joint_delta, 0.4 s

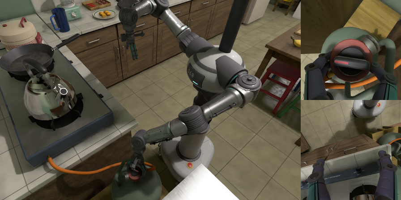R joints 152 52 43 100 -55 -92 -56, 306 -256 1038, 0 0 -100, 0 100 0, 83, tips 0 -50 96, 8 49 97, -8 49 97. L joints 81 6 47 42 87 53 3, 482 166 729, 31 31 -90, 69 -73 -1, 51, tips 0 31 95, 8 -31 97, -8 -31 97. Torso joints 271. Camera 577 479 1527, -32 -61 -73, -89 45 1

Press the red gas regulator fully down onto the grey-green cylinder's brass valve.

R496495501494501500498500 L476485505454506495476485t500460482i500537487m500535488
